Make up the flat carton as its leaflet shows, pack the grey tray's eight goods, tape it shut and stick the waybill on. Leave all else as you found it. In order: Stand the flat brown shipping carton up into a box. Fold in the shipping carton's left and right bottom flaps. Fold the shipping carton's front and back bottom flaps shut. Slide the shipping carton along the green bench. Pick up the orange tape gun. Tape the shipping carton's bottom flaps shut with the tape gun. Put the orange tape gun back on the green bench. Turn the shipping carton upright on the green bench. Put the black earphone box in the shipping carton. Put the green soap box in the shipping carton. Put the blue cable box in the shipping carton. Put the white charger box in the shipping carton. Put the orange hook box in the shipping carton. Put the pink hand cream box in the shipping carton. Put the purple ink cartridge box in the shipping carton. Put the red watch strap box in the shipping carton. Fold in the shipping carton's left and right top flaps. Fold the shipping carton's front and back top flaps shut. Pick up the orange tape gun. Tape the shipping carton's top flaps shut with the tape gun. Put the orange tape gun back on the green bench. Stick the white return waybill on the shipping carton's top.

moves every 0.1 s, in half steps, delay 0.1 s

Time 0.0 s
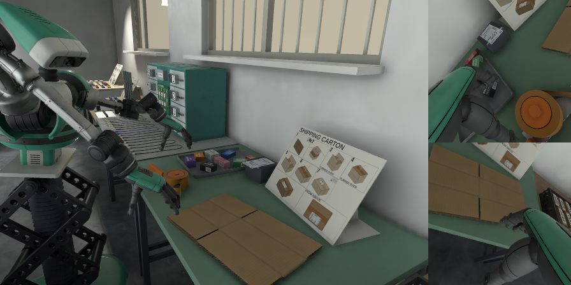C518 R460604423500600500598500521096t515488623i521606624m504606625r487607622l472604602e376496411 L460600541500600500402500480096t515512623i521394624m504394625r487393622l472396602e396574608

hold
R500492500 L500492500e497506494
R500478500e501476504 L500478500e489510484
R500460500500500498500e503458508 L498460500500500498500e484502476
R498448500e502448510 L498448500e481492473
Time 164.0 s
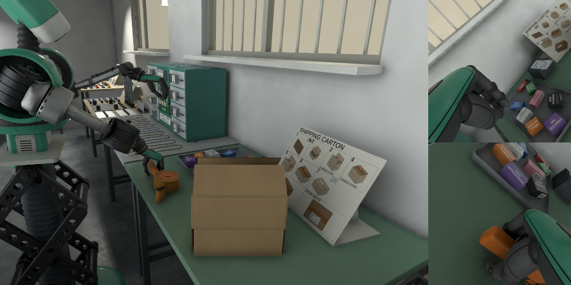C518 R431639561498600500590502543012t515516623i520546621m505540614r489542613l473557609e427566469 L440556597542591497410542507000t509458622i521452625m503448626r488449622l472447609e318550611

Rt499494501i500499499r501494495
R497508497500500497500t499500500r501495495
Rt498501500r501495495
Rt498501500r501494495
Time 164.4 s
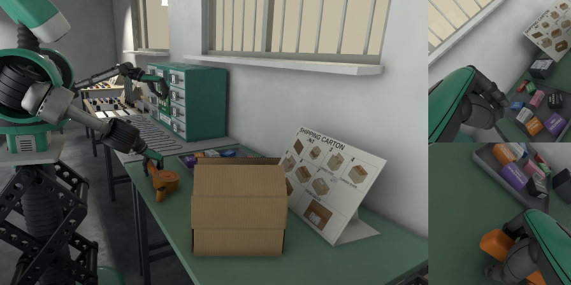C518 R431639561498600500590502543015t514511624i520545620m505538613r490535607l472557609e427566469 L440556597542591497410542507000t509458622i521452625m503448626r488449622l472447609e318550611

Rr501495495
Rt498500500r501495495
Rt496492500i500497497m500498495r500500496l503493497
Rt499484500i500495496m501491489r500495493
Rt503477499i499493495m500489487l503494497
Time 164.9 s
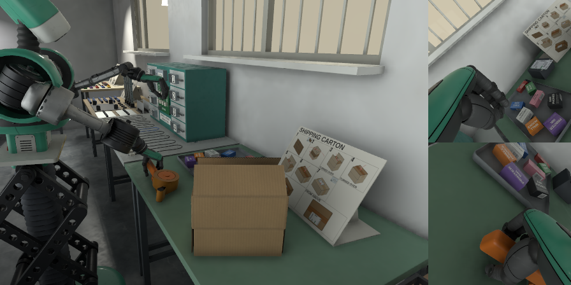C518 R431639561498600500590502543014t514511624i520544619m505538612r491533605l473555609e427566469 L440556597542591497410542507000t509458622i521452625m503448626r488449622l472447609e318550611

Rt507477498i499494495m500491488l502496497
Rt509478494i499496495m500495491l501497497
Rt507479491i500497496m501496491l501497497
Rt502483490i500497496m501495489r501498496
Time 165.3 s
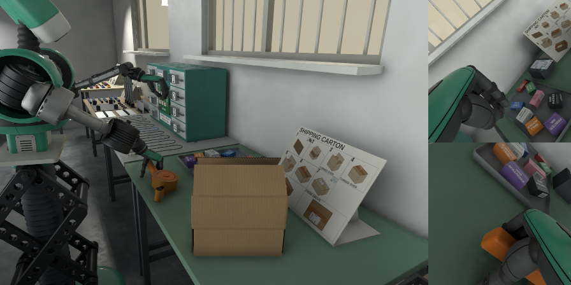C518 R431640561498600500590502543033t518484622i519536612m505528598r491530601l476548604e426566469 L440556597542591497410542507000t509458622i521452625m503448626r488449622l472447609e318550611

Rt496494495i500497495m501496489r500499497
hold
Rt507501501i500498496l501500500
Rt511498499i500499495
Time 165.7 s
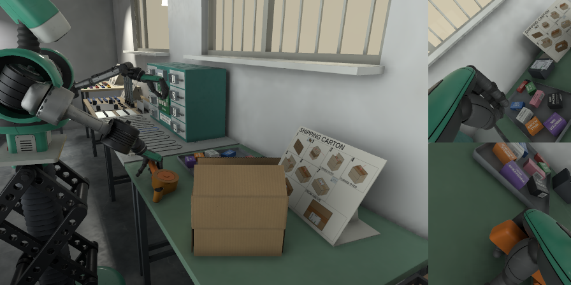C518 R431640560499600500590501543042t518471614i519532607m506523587r491528596l476546603e426566469 L440556597542591497410542507000t509458622i521452625m503448626r488449622l472447609e318550611

Rt508498499i499499496m500501498
Rt502499499i499499495m500501497
R500498500501500501500i500499495
R500496503509500506500t499500500i500499495m500501498
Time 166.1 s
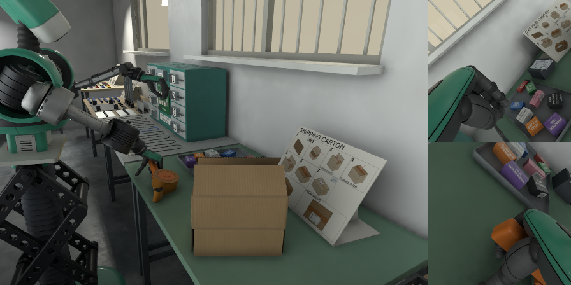C518 R431640560499600500590501543043t528469613i519531601m506524585r491527596l477546603e426566469 L440556597542591497410542507000t509458622i521452625m503448626r488449622l472447609e318550611

R497492506517502511500i500499495
R496492507521502515500i500499495
R494492509521500515500i500499495
R496492510523500514500i500500495
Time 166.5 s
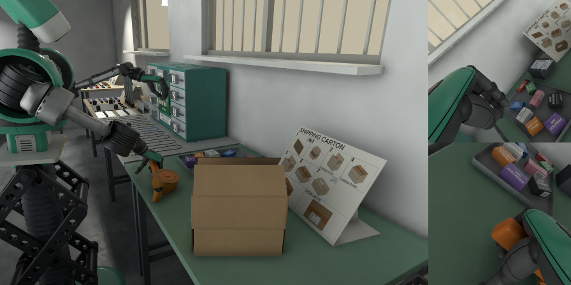C518 R430639562492599510590503543043t527469613i519529594m506525584r491527596l477546603e428567464 L440556597542591497410542507000t509458622i521452625m503448626r488449622l472447609e318550611

R494494509523500514500i500500495e508504475
R499496504i500500495e507500484
R500496500504500504500i500501495
R500498500i500501495
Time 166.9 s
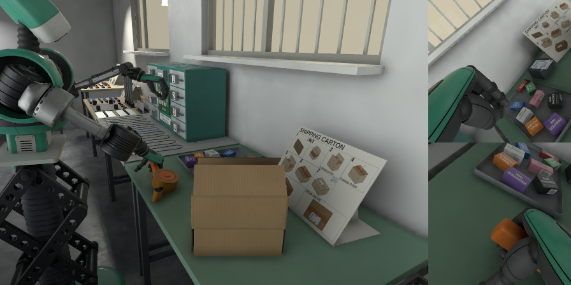C518 R429638564483596524590505543043t527469613i519529587m506525584r491527596l477546603e429568460 L440556597542591497410542507000t509458622i521452625m503448626r488449622l472447609e318550611

Ri500501495
Rt495500501i501501498m499505499r500502497l503494495
Rt489509506i500501495m499503497r501495490l505489492
Rt490518509i500501494m500503496r501495490l505490492
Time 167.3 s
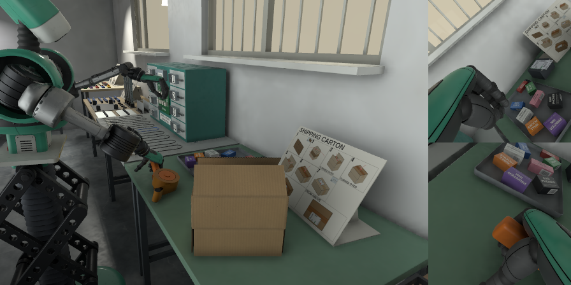C518 R429638564483596524590505543045t524470614i519531583m506528582r491528593l478543600e429568459 L440556597542591497410542507000t509458622i521452625m503448626r488449622l472447609e318550611

Rt494520508i500500494m500501494r501496490l505491491
Rr500500494l505491490
Rm500501494r500501495l505493490
Rm500501494r500502495l504496492
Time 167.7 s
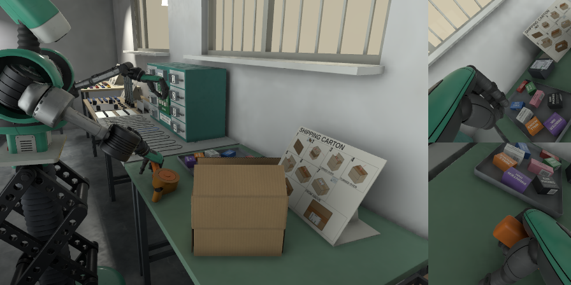C518 R429638564483596524590505543025t515490623i519532580m505529579r492523581l481530589e429568459 L440556597542591497410542507000t509458622i521452625m503448626r488449622l472447609e318550611

Rm500501494r500502495l503498494
Rr499502496l503499494
hold
Rr499502496l503499494
Rr499502495l503499493
Rl503498492
Rt500509501i500502496m500503496r499503497l502502497
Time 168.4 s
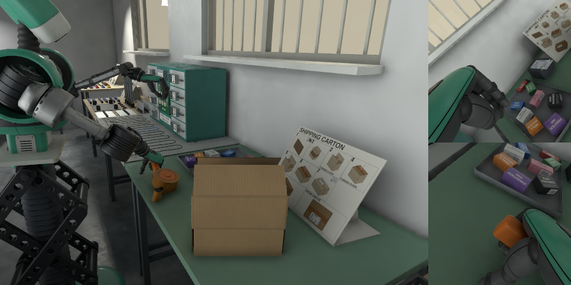C518 R429638564483596524590505543024t515491624i519531580m505530578r492525575l482527578e429568459 L440556597542591497410542507000t509458622i521452625m503448626r488449622l472447609e318550611

Rt499522501i500501495m500502495r500502495l503500494
Rt498532502i500501495l503500493
Rt500536500
Rt502535497
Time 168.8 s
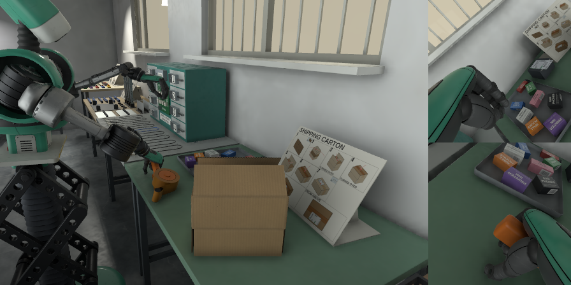C518 R429638564483596524590505543000t514518626i519532579m505531578r492526575l481528576e429569459 L440556597542591497410542507000t509458622i521452625m503448626r488449622l472447609e318550611

Rt504528495
Rt503523494l503500495
Rt503520493
Rt502519493m500498494
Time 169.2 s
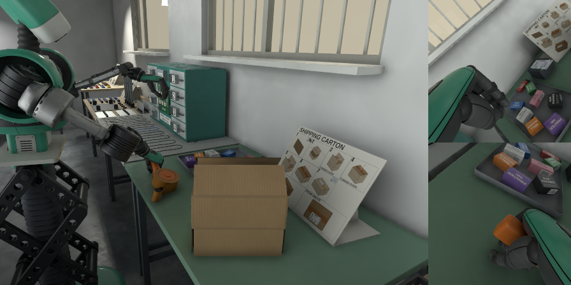C518 R429638564483596524590505543000t516537624i520535579m505533579r492526575l481528576e429568459 L440556597542591497410542507000t509458622i521452625m503448626r488449622l472447609e318550611

Rt502519493r499502496
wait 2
Rt498479502i500499492m501500491r499502495l503500494
Rt498494502
Rt501518494
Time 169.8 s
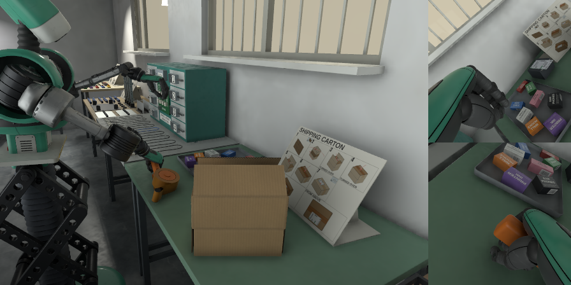C518 R429638564483596524590505543000t517538623i520535579m505533578r492526574l481528576e429568459 L440556597542591497410542507000t509458622i521452625m503448626r488449622l472447609e318550611

Rt503527492
hold
Ri500499492m500499492
hold
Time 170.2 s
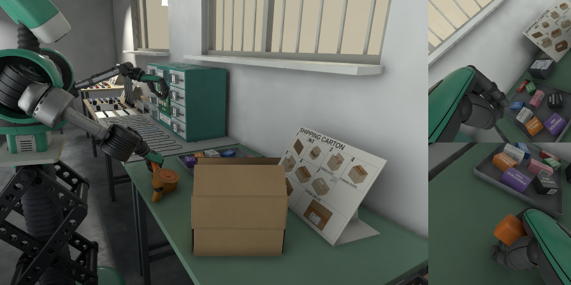C518 R429638564483596524590505543000t517543621i520535578m505534578r492526574l481528575e429568459 L440556597542591497410542507000t509458622i521452625m503448626r488449622l472447609e318550611

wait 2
Rt507478503
Rt506476503
Rt506479502
Rt507490500
Rt508496500
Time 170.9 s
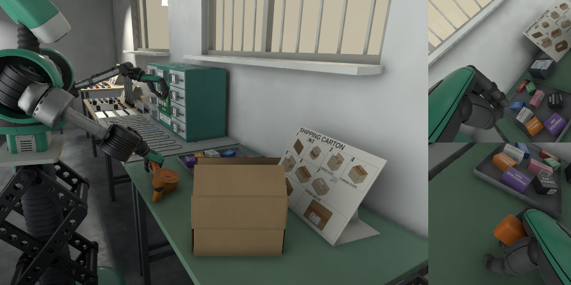C518 R429638564483596524590505543000t523522624i520534578m505532577r492525574l481528575e429568459 L440556597542591497410542507000t509458622i521452625m503448626r488449622l472447609e318550611

Rt508498500m501500492
Rt508499500
hold
hold
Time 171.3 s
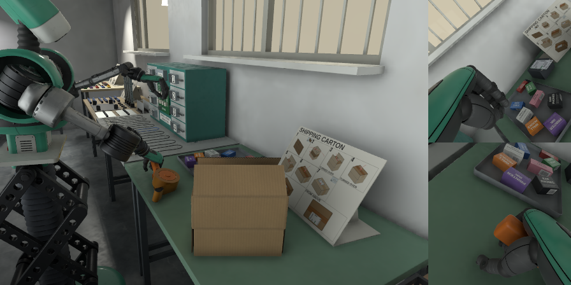C518 R429638564483596524590505543000t534518624i520534578m506532577r492525574l481528575e429568459 L440556597542591497410542507000t509458622i521452625m503448626r488449622l472447609e318550611

hold
Rt506499498i500500493m500501493l503500494
Rt504514499
Rt501533494
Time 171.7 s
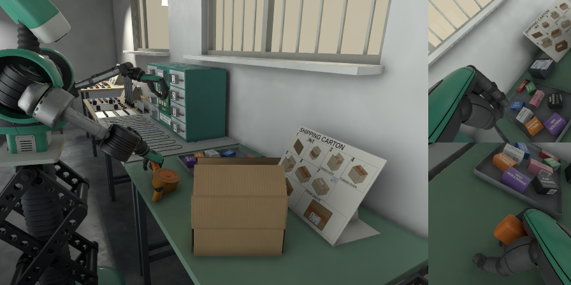C518 R429638564483596524590505543000t540518623i520534578m506532577r492525574l481528575e429568459 L440556597542591497410542507000t509458622i521452625m503448626r488449622l472447609e318550611

Rt498538489
Rt496538480
Rt495534476
Rt494530476
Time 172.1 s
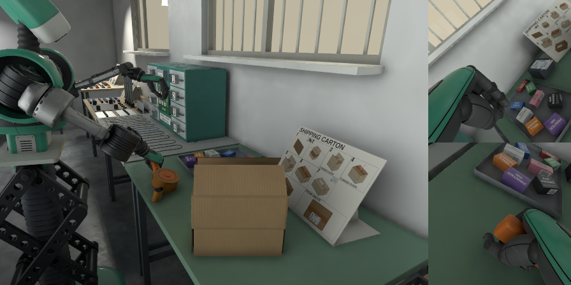C518 R429638564483596524590505543000t540555612i519536578m506533577r492526574l481528575e429568459 L440556597542591497410542507000t509458622i521452625m503448626r488449622l472447609e318550611

Rt495524478
Rt494524476
Rt495523479l503500494
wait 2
R500476500
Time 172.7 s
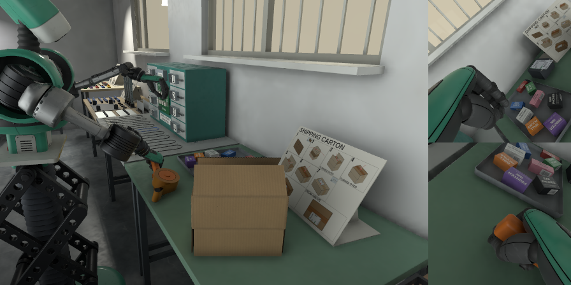C518 R429638564483596523590505544000t535566603i519536578m506533577r492526574l481528575e429568460 L440556597542591497410542507000t509458622i521452625m503448626r488449622l472447609e318550611

R500450500
R500422500
R500402494497500497500e527462496
R510396479489496492500e534448494
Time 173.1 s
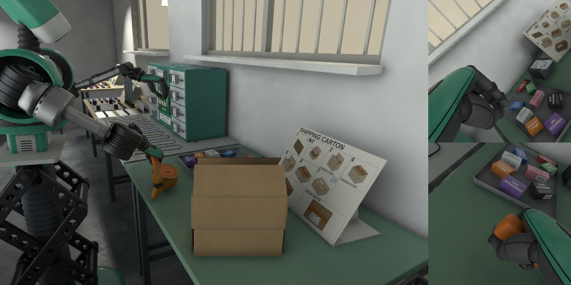C518 R429628564482595525590505543000t535566603i519536578m506533577r492526575l481528575e431566458 L440556597542591497410542507000t509458622i521452625m503448626r488449622l472447609e318550611

R522400463480492489500e535442490
R529410450474488486500e535440484
R535416442472484483500e534438477
R539420438474482483500e531438469
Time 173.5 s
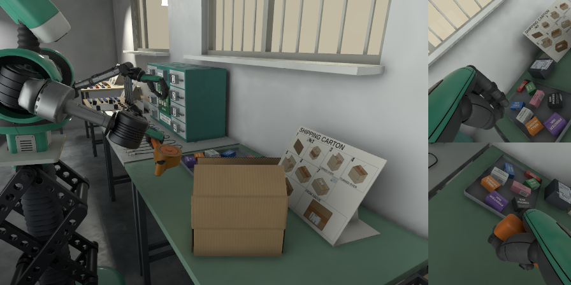C518 R432610559486597518589504546000t535566602i519536578m506533577r492526575l481528575e438555454 L440556597542591497410542507000t509458622i521452625m503448626r488449622l472447609e318550611

R542422435477482483500e525440460
R544428430479480485500e521444450
R545432429482478485500e515448439
R546438425486478486500e508454426
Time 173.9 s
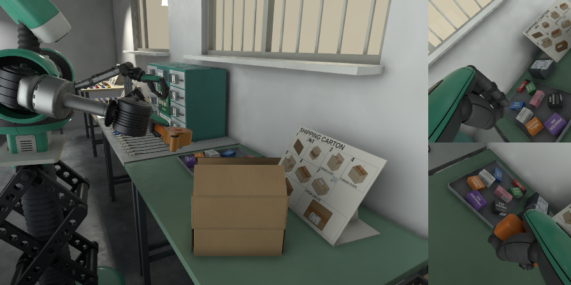C518 R442592543497600501581501558000t535566602i519536578m506533577r492526575l481529575e444543443 L440556597542591497410542507000t509458622i521452625m503448626r488449622l472447609e318550611

R548440421491480489500e500458415
R545448415496480490500e490466402
R543450414501478490500e478472394
R541454411504478490500e466476387
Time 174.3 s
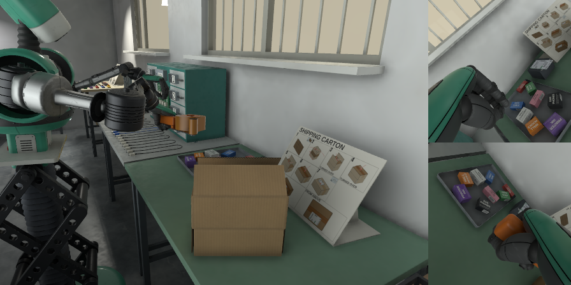C518 R453580526506600497571498570000t535567602i519536578m506533577r492526575l481529575e444535424 L440556597542591497410542507000t509458622i521452625m503448626r488449622l472447609e318550611

R541456408508480491500e450480383
R539458406513482493500e436478386
R536460404516484493500e423476390
R535462402518484493500
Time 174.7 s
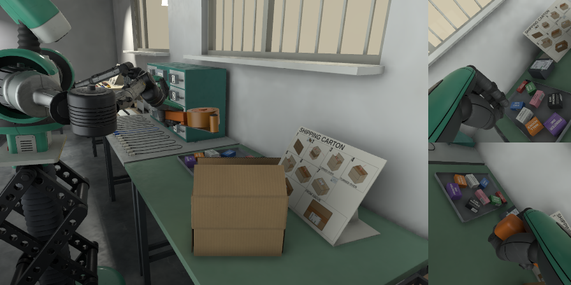C518 R462572506511599506559489580000t535567602i520537578m506533577r492527575l481529576e433531398 L440556597542591497410542507000t509458622i521452625m503448626r488449622l472447609e318550611

R533464401518484493500
R531462401520486494500
R528464407520488494500
R520476441513494493500
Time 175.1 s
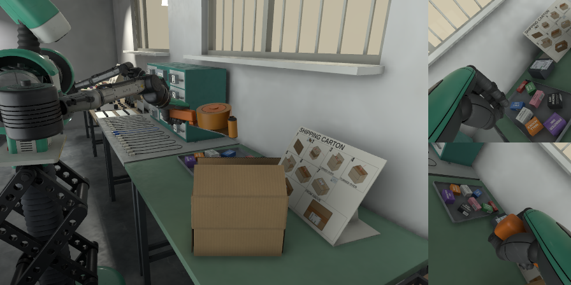C518 R469564485513597522548474584000t535567602i520537578m506533577r492527575l481529576e413526379 L440556597542591497410542507000t509458622i521452625m503448626r488449622l472447609e318550611

R507490479
hold
hold
hold
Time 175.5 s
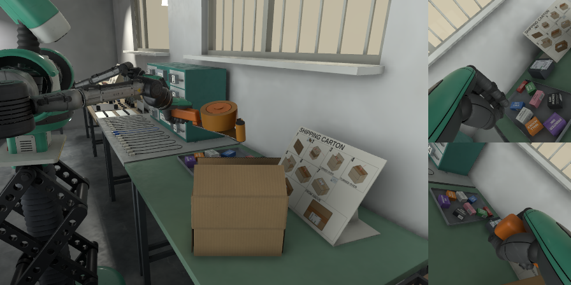C518 R472561478514595529546468583000t535567602i520537578m506533577r492527575l481529576e406525375 L440556597542591497410542507000t509458622i521452625m503448626r488449622l472447609e318550611

hold
R500496497496500496500
R500496497
R499496499
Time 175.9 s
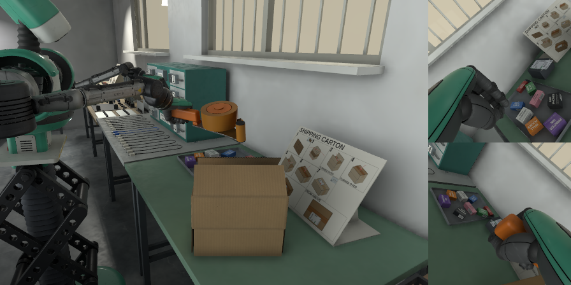C518 R472561478514595528546469583000t535567602i520537578m506533577r492527575l481529576e406525375 L440556597542591497410542507000t509458622i521452625m503448626r488449622l472447609e318550611

hold
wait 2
B500499500
B500495501
B499489502
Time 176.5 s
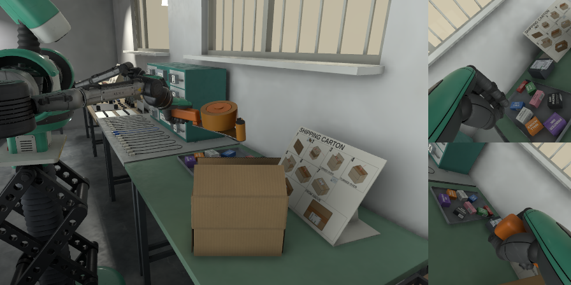C518 R472561478514595528546469583000t535567602i520537578m506533577r492527575l481529576e406525375 L440556597542591497410542507000t509458622i521452625m503448626r488449622l472447609e319550611

B499483503
R501498493499498496500 B499478503
B499472504
B498467505
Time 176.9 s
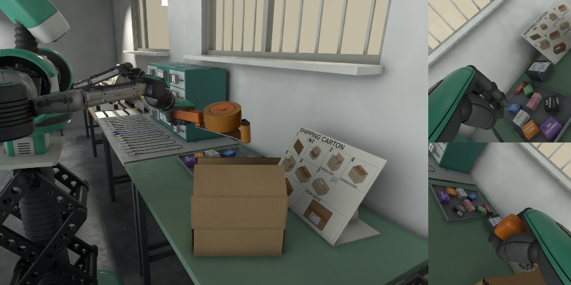C518 R474561471514595528544469584000t535567602i520537578m506533577r492527575l481529576e409525369 L441556590542591497410542507000t509458622i521452625m503448626r488449622l472447609e320550604

B498463506
B498459506
B498454507
B498451508
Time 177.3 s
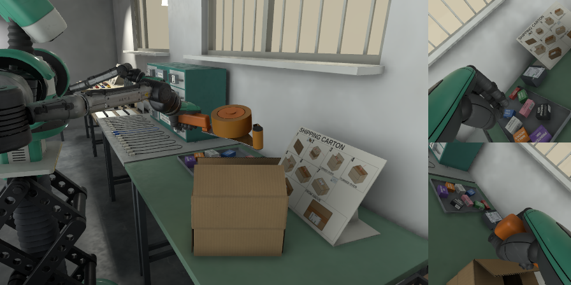C518 R480561458514595528543469585000t535567602i520537578m506533577r492527575l481529576e416525355 L444556576542591498409542505000t509458622i521452625m503448626r488449622l472447609e322550589

B498448508
B498445508
B498443509
B498443509
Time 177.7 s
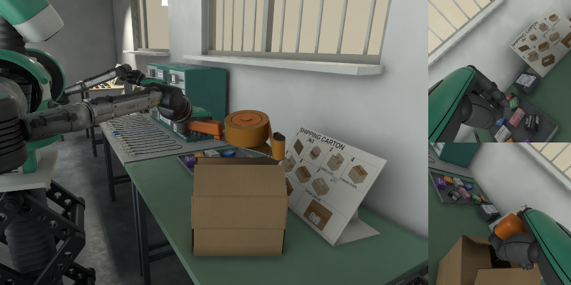C518 R488561439513595529540469586000t535567602i520537578m506533577r492527575l481529576e426525335 L450556556542591499409542503000t509458622i521452625m503448626r488449622l472447609e327550567

B497442509
B497442509
B498442509
R499496498 B498443509
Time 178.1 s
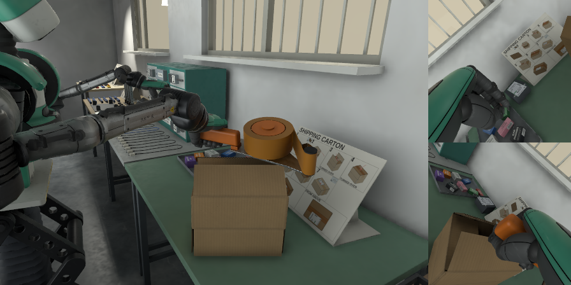C518 R497561419512595529538468587000t535567602i520537578m506533577r492527575l481529576e438525314 L456556535542591500409542500000t509458622i521452625m503448626r488449622l472447609e333550542

B498445509
B498447508
B498450508
B498454508
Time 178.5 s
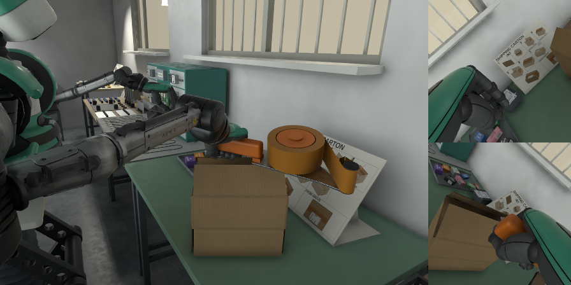C518 R506561400511595529536469588000t535567602i520537578m506533577r492527575l481529576e450525293 L462556515542591501409542498000t509458622i521452625m503448626r488449622l472447609e339550519

B498457507
B498461506
B498466505
B499471504
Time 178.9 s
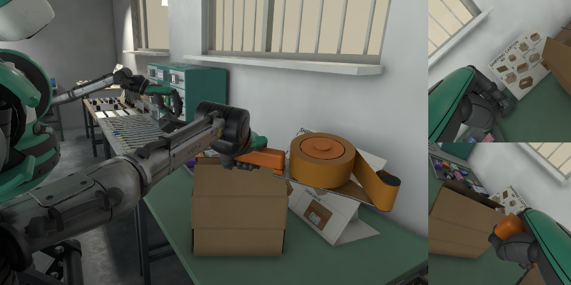C518 R513561386511595530534468589000t535567602i520537578m506533577r492527575l481529576e460525277 L467556500542591502409542496000t509458622i521452625m503448626r488449622l472447609e344550501

B499476504
B499482503
B499488502
B500494501
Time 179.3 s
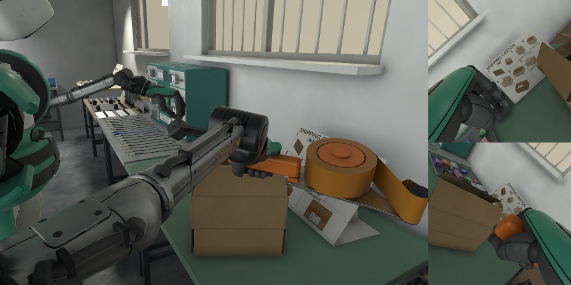C518 R517561378510595530533468589000t535567602i520537578m506533577r492527575l481529576e466525269 L470556492542591503409542495000t509458622i521452625m503448626r488449622l472447609e347550491

hold
hold
hold
hold
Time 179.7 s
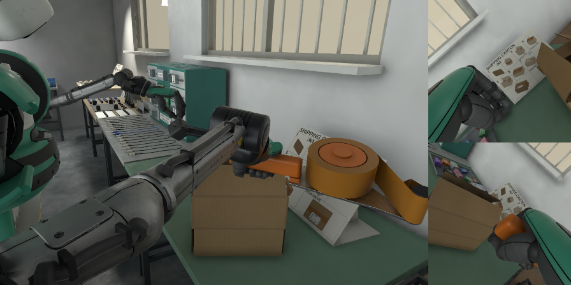C518 R518561379510595530533469589000t535567602i520537578m506533577r492527575l481529576e467525267 L470556492542591502409542495000t509458622i521452625m503448626r488449622l472447609e348550489

hold
E498500
E481494
E452485
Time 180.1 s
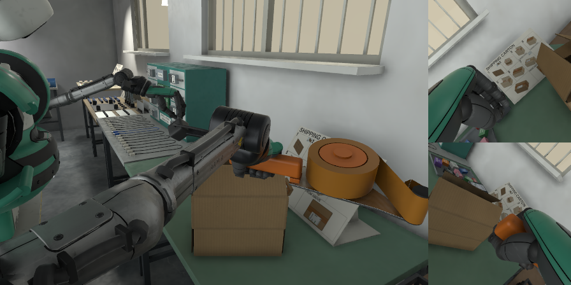C518 R518561378510595530533469589000t535567602i520537578m506533577r492527575l481529576e467525267 L470556492542591503409542495000t509458622i521452625m503448626r488449622l472447609e348550489

E418474
E392466
E381463
E390466
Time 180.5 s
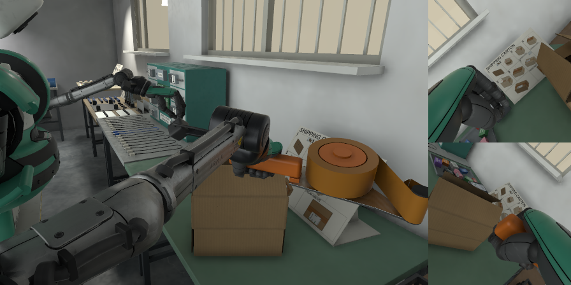C518 R518561378510595530533469589000t535567602i520537578m506533577r492527575l481529576e467525267 L470556492542591502409542495000t509458622i521452625m503448626r488449622l472447609e348550489

E417474
hold
hold
hold
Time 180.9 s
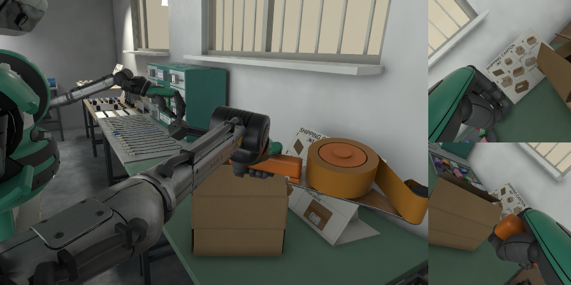C518 R518561378510595530533469589000t535567602i520537578m506533577r492527575l481529576e467525267 L470556492542591502409542495000t509458622i521452625m503448626r488449622l472447609e348550489

hold
hold
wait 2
R506488538505510503500 L505502485509512496500t499502501i500498501m500500499r499498501l500498501
R516478577514520511500 L512504472518526494500t499518504i500481504m500488502r499487503l495483503
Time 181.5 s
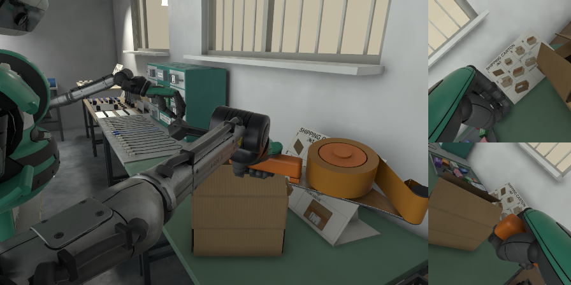C518 R518561379510595530534468588000t535567602i520537578m506533577r492527575l481529576e467525267 L470556492542591503410542496000t509459622i521452625m503448626r488449622l472447609e348550489

R524468589519522514500 L517506467522532492500t499541503i500458503m499462502r499465503l496467501
R532458582522522513500 L519506469522532492500t502544500i499457500m501457500r499455499l501460494
R536448573522522513500 L517504467520532492500t503532497i499467496r501467497l503473493
R537442565524520511500 L516504464520530492500t503515498i500484497m501483497l502487495
